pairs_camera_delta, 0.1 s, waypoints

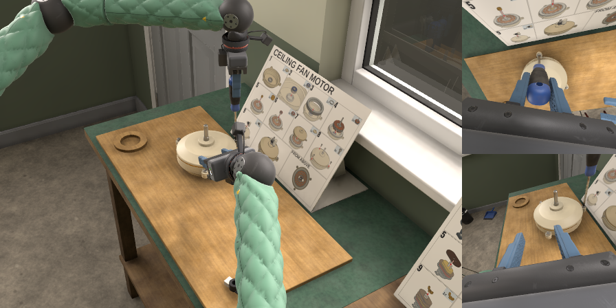R -41 7 1288, -43 -15 89, 88 -29 38, 52. L 12 -175 1430, 0 80 60, 11 60 -80, 32. Base. Camera 936, 0 -80 -60

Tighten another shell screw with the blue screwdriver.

R: position x=+0 y=+0 z=+0 | L: position x=+0 y=+1 z=+2 rotation rx=+0.1 ry=+13.0 rz=+9.7 grip=-9 | base forward=+0 left=+0 turn_left=+0.0
